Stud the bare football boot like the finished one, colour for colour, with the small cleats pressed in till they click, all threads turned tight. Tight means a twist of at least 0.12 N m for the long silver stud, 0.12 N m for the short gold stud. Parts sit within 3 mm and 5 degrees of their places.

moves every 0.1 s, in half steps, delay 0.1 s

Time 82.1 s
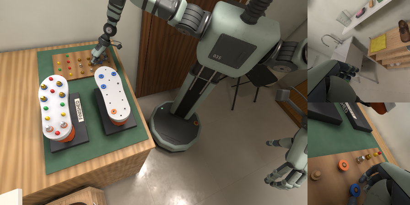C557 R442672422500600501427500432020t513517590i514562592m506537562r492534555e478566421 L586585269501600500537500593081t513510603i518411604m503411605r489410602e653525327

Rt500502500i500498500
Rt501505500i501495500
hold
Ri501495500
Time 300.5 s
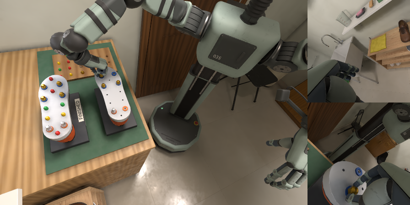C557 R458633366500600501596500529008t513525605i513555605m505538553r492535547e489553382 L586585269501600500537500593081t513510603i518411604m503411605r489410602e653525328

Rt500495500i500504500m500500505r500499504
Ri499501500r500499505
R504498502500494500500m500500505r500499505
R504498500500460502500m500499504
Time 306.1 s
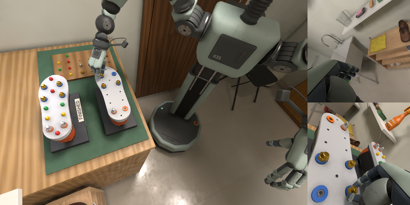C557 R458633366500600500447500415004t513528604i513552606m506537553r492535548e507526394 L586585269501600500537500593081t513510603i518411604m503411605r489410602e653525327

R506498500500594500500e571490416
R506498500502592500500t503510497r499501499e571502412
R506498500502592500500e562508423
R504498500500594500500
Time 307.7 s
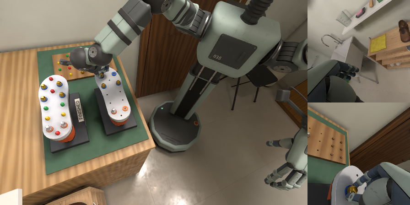C557 R459633365499600501550500587004t513528604i514552606m506538553r491536547e500548370 L586585269501600500537500593081t513510603i518411604m503411605r489410602e653525328

R502498502500604500500t500502499i500497499
R502498502500594498500t500499500i500501500
R502498502500554498500
R504498502500518500500t501499500i500501500
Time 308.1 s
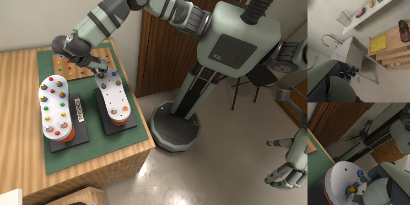C557 R458633366500600501595500532006t513526604i514553606m506538553r491536547e489553382 L586585269501600500537500593081t513510603i518411604m503411605r489410602e653525328

Ri500501500
Rt501497500i500503500
Rt500493500i500506500m500499503r500499503
R502498504t499494500i499504500m500499506r501498505
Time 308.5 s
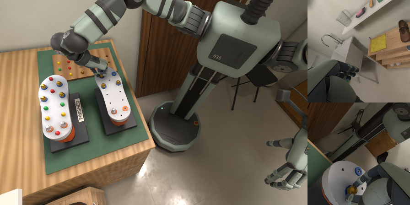C557 R459633365499600501596500529011t513523604i514556606m506538553r491536547e489553382 L586585269501600500537500593081t513510603i518411604m503411605r489410602e653525327

Rt499497500m500498506r501498506
Rm500500506r500499505
R504498502500476500500r500500504
R504498500500434502500m500500502
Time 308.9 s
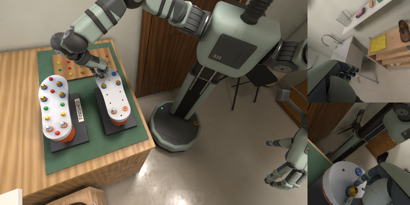C557 R458633366500600501595500531015t513520604i513558606m506536560r492534553e490552380 L585585269501600500537500593081t513510603i518411604m503411605r489410602e653525328

R504498500500406502500m500500502
R506498500500398502500r500500501
R504498502500398502500
R502498504500400500500
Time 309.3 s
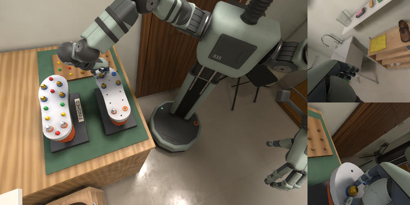C557 R459633365499600500543500590015t513520604i513558606m506536562r492534555e504546367 L586585269501600500537499593081t513510603i518411604m503411605r489410602e653525327

R502498504500400500500e575466464
R502498504500398502500
R504498502500398502500
R502498502500398502500
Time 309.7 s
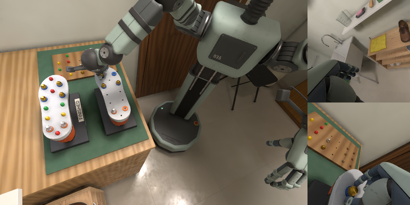C557 R459633366500600500467500594015t513520604i513558606m506536562r492534555e520538362 L586585269501600500537500593081t513510603i518411604m503411605r489410602e653525328

R500498502500400502500
R500498502500398502500
R500498502500398500500
R500498502500398500500
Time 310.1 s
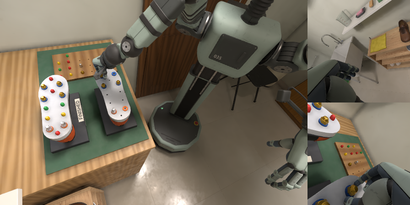C557 R459633366500600501410500544015t513520604i513558606m506536562r492534555e528531365 L586585269501600500537500593081t513510603i518411604m503411605r489410602e653525327

R500498502500398500500
R498500502500398500500e455474564
R498500502500398500500e450490550
R498500502498400500500e448510526
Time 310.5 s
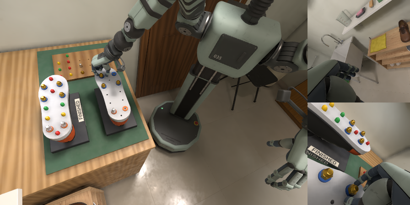C557 R459633366500600501402501478015t513520604i513558606m506536562r492534555e520526377 L586585269501600500537500593081t513510603i518411604m503411605r489410602e653525327

R500498502498400500500e436518531
R500496502500398502500
R500498502500396502500t500503500i500495499
R500498502498396500500t500505500i500493499
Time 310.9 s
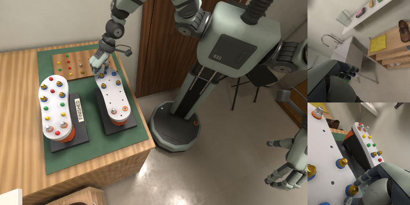C557 R459633366499600501444501417014t513520604i513558606m506536562r492534555e505529388 L586585269501600500537500593081t513510603i518411604m503411605r489410602e653525327

R500498504498416500500t500505500
R502498502500456500500t500505500i500497500
Rt500504500i500501500
Rt500504500i500500499
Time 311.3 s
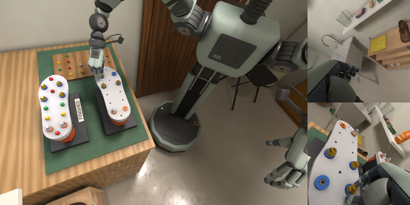C557 R458633366500600501490501400006t513526605i513554606m506536562r492534555e499533393 L585585269501600500537500593081t513510603i518411604m503411605r489410602e653525327

Rt500504500i500501500
Rt500501500i500499500
R502500502500520500500t501504498i501494499m500500499r500500499
R502500500500562500500t501508497i502490497m500500497r500500497e536480469
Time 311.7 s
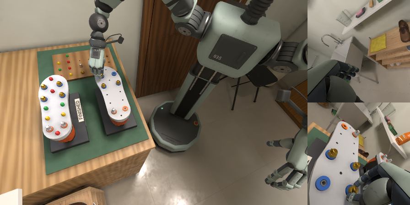C557 R458633366500600501488501401005t512528605i513555605m506537563r492534555e499533393 L586585269501600500537500593081t513510603i518411604m503411605r489410602e653525328

R504498500500592500500t501510496i502488496
R506498501500602502500i501490497m500500497
R504498502502602500500m500500497r500500498
R504498500500600500500t502510497r500500498e575490438
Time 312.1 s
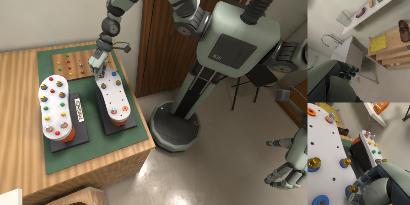C557 R459633366500600501428500431003t512529604i513553605m506537559r492534553e514528379 L586585269501600500537500593081t513510603i518411604m503411605r489410602e653525328

R504498500500598500500m500500497r500500498e561490463
R502498502500598500500r500500498e558506449
R500498502500600500500
R502498500500602502500m500500498r500501498
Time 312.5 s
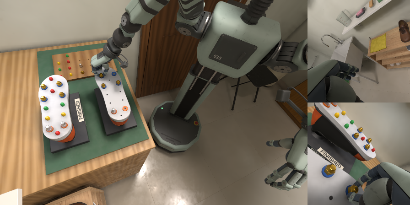C557 R459633366500600500400500497003t513529604i513553605m506537556r492534550e527529368 L586585269501600500537500593081t513510603i518411604m503411605r489410602e653525328

R502498500500604502500t501507498i501494498r500500499
R500498502500604500500t500502500i500499500m500500501r500500501
R500498502500590500500t500499500i500501500m500500501
R502498504500552500500
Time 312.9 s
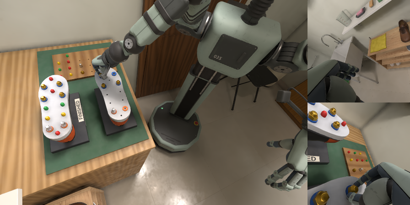C557 R459633365500600501426499568004t512528604i513554605m506537555r492534550e528535361 L586585269501600500537500593081t513510603i518411604m503411605r489410602e653525328

R502498504t501499500i500501500
Ri500501500
Rt501497500i500504500
Ri500503500
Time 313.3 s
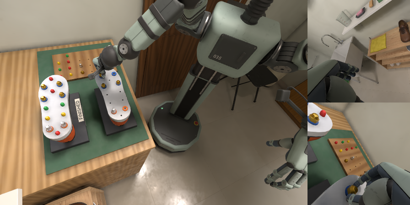C557 R459633365500600501437499578008t512526604i513556605m506537556r492534550e527536361 L586585269501600500537500593081t513510603i518411604m503411605r489410602e653525328

Rt501497500m500500501
Rt500496500m500500503r500500502
R500500502500486500500m500500505r500499504
R502500502500454500500m499500505
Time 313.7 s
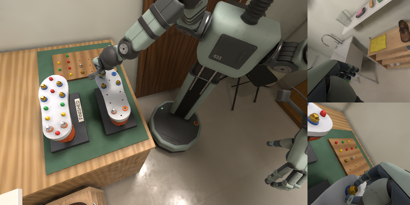C557 R459633365500600501436499577012t513523604i513558605m506537558r492534551e527536361 L586585269501600500537500593081t513510603i518411604m503411605r489410602e653525328

R502498502498426500500r500500503
R502496504498416500500t500499500
R502498504500414502500m500500501
R500500502500414500500
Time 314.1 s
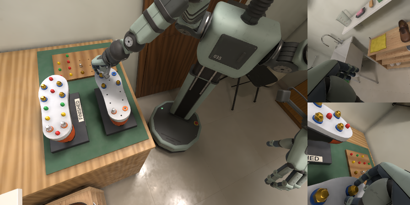C557 R459633366500600501405500532014t512521604i513558605m505536562r492534555e529530365 L586585269501600500537500593081t513510603i518411604m503411605r489410602e653525328

R500500502500416500500t501503500i500498500
R498498502500416500500t501505500i500496500
R498498502500428500500t500504500i500496500
R500498502500460502500t500504500i500496500
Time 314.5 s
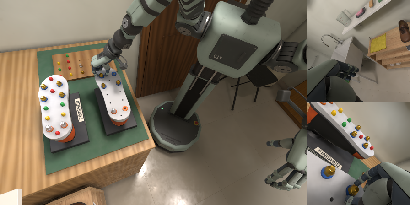C557 R459633366500600501405500470010t513524604i513556605m505536562r492534555e518525380 L586585269501600500537500593081t513510603i518411604m503411605r489410602e653525327

Rt500503500i500495500
Rt500503500
Rt500502500i500495500
Rt501508497i502491497
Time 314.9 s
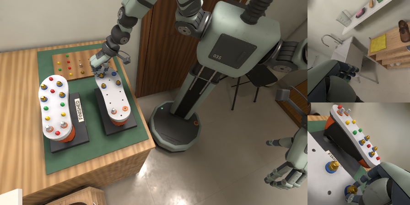C557 R458633366499600501408499460006t512526605i513553606m505536562r492534555e517525381 L586585269501600500537500593081t513510603i518411604m503411605r489410602e653525327

R502498504500514498500t503520492i504480491m500500498r500500498
R504500504500548498500t504530485i506471484m500500497
R504498502500570500500t504529486r500500498
R506498500500566502500m500500497r500500498
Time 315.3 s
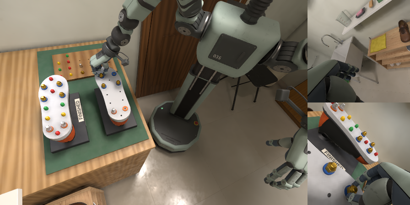C557 R458633366500600501402500482002t511529603i515551605m505536560r492534553e524527372 L585585269501600500537500593081t513510603i518411604m503411605r489410602e653525328

R504498502500554502500t507528486m500500497r500500498
R502498504500546500500r500500498e525520464
R502498504498540500500
R504496504500528500500t510528486m500500497r500500498
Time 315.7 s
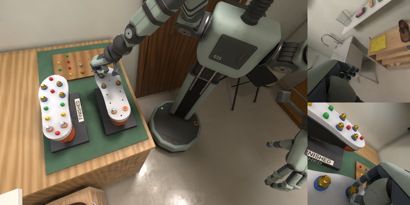C557 R458633365499600500403499525002t509529603i514550605m505537557r492534551e529531365 L586585269501600500537500593081t513510603i518411604m503411605r489410602e653525328

R504498504500518500500
R504498504500512500500
R504498504500510500500t510528486m500501498r500501498
R504498504500512500500
